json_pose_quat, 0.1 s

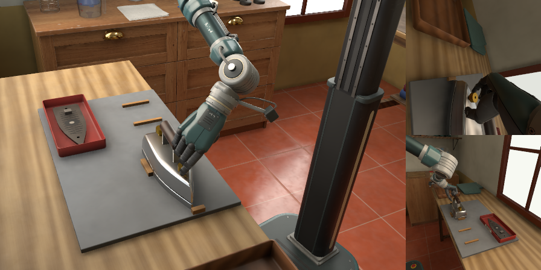R 508 19 94, 18 -32 -93, 87 49 0, 22, tips 15 22 124, 15 75 125, 6 43 74, -10 40 66, -22 40 59. Base. Camera 946 622 669, -51 -66 -55, -81 59 5
{"arm": {"position": [0.508, 0.019, 0.094], "rotation": [0.164, 0.496, 0.848, -0.094], "gripper": 0.022, "thumb": [0.015, 0.022, 0.124], "index": [0.015, 0.075, 0.125], "middle": [0.006, 0.043, 0.074], "ring": [-0.010, 0.040, 0.066], "little": [-0.022, 0.040, 0.059]}, "base": [0.000, 0.000, 0.000]}

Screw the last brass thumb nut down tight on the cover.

{"arm": {"position": [0.515, 0.017, 0.094], "rotation": [0.164, 0.496, 0.848, -0.095], "gripper": 0.019, "thumb": [0.015, 0.021, 0.125], "index": [0.016, 0.067, 0.124], "ring": [-0.010, 0.040, 0.065]}, "base": [0.000, 0.000, -0.001]}
